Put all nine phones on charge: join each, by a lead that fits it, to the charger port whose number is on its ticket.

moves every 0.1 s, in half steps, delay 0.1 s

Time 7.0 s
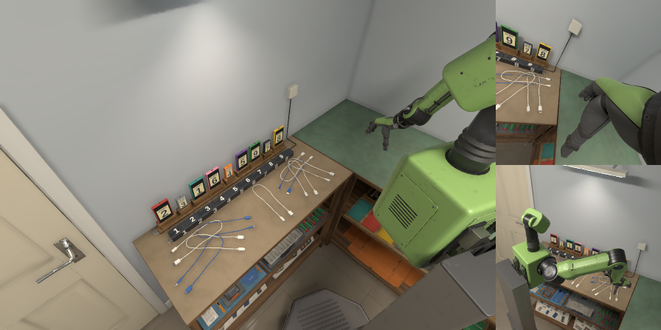C546 R640685463500600500470500595096t515488623i521606624m504606625r487607622e673571420

hold
Rm500498500
Ri498500500m500481499r500489501
Ri496500500m500456485r500458494
Ri495500500m502445462r502437467
Rm502459456r503449447
Ri498500500m502483469r502478458
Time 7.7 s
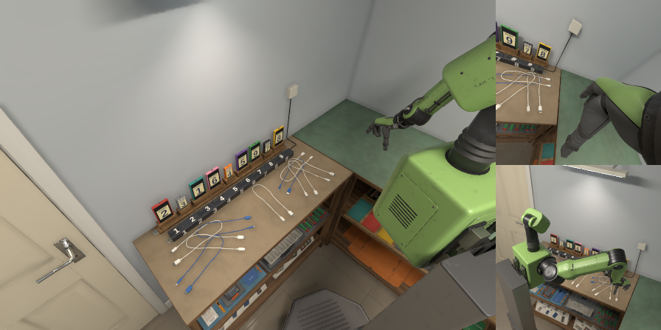C546 R640685463500600500470500595073t515488623i516605624m505548591r489543590e673571420

Rr501496479
Rm500499494r500499493
Rm500500496r500500495
Rm500500497 B500500503
B500500509
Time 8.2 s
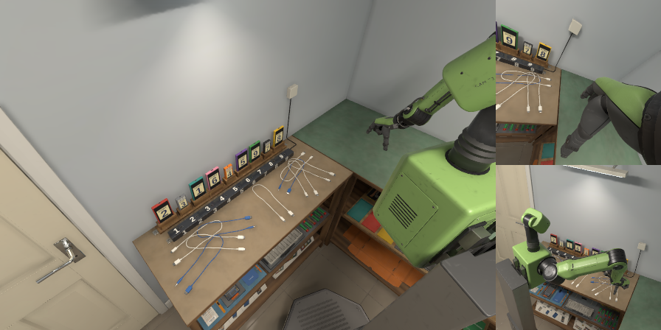C546 R640685463500600500470500595072t515488623i515605624m506544575r490539567e673571420

B500500519
B500500529
R496500500 B500500539
R494500501 B500500548
B500500556
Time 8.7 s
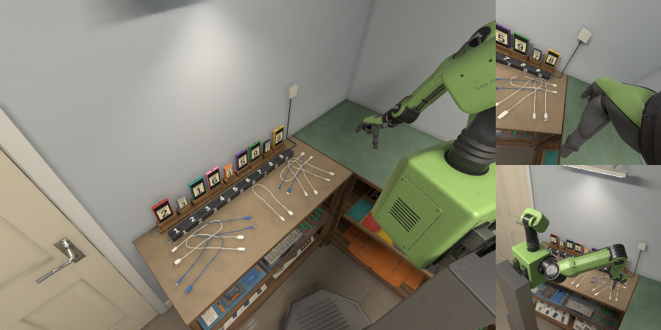C546 R626685466500600500462500592072t515488623i515605624m506544575r490540567e665571425

B500500563
B500500569
B500500575
B500500579
B500500583
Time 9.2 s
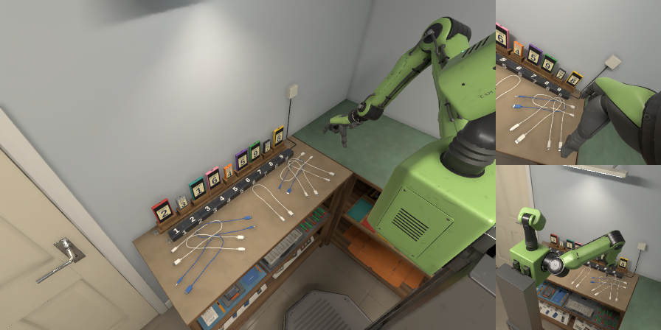C546 R591685467500600500441500581072t515488623i515605624m506544575r490540567e639571436

R497498500 B500500585
B500500587
R499498498 B500500587
B500500586
B500500583
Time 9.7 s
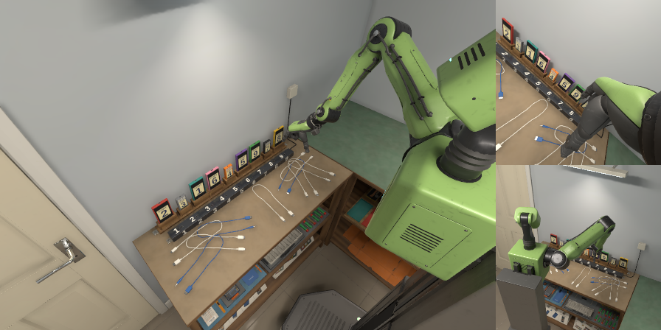C546 R547685456500600500419500559072t515488623i515605624m506544575r490540567e602571440

B500500580
B500500575
B500500570
R502500500 B500500564
B500500556
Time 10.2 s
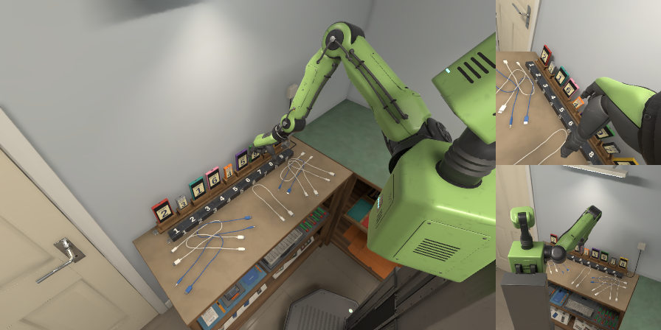C546 R512685435500600500406500535072t515488623i515605624m506544575r490540567e569571435

B500500548
B500500540
B500500531
R502498502 B500500520
B500500510
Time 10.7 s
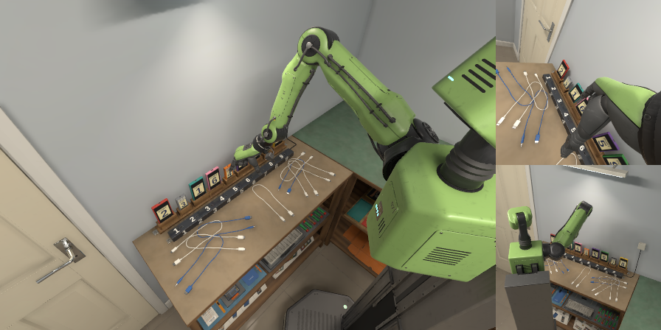C546 R496685420500600500402500521072t515488623i515605624m506544575r490540567e551571428

R504500502
hold
hold
hold
hold
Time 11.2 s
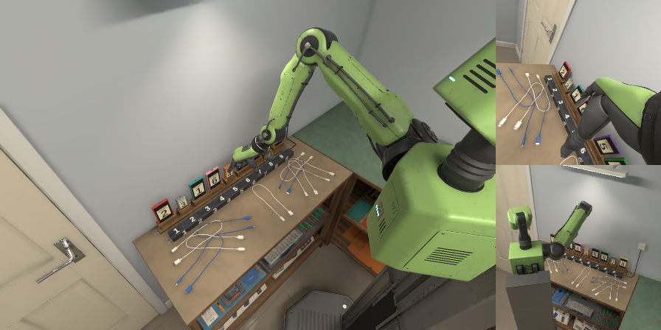C546 R496685419500600500402500520072t515488623i515605624m506544575r490540567e549571427

R508502502494494496500t500505501i500496501
R520504507488488490500t500512501i500489501
R532504511480482487500t500512501i500488501
R540506513476476487500t500511499i500487495
R546506511472470489500t500510493i500487487
